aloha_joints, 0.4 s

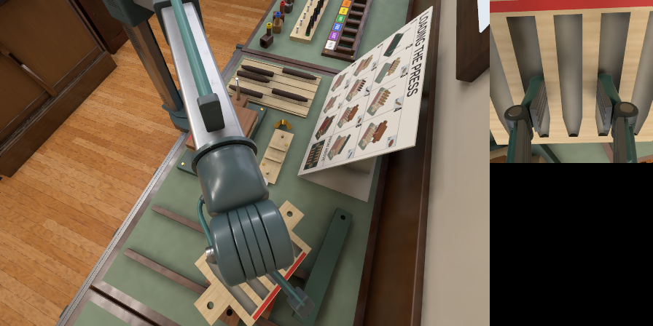R joints 36 91 278 289 0 -91 -29, 880 -604 115, 0 0 -100, -13 -99 0, 45. Torso joints 641. Base. Camera 902 -627 580, -30 34 -89, 81 59 -4
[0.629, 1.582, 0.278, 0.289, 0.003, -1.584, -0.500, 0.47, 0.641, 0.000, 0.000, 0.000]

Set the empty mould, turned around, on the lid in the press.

[0.626, 1.652, 0.251, 0.262, 0.003, -1.650, 0.286, 0.37, 0.641, 0.000, 0.000, 0.000]
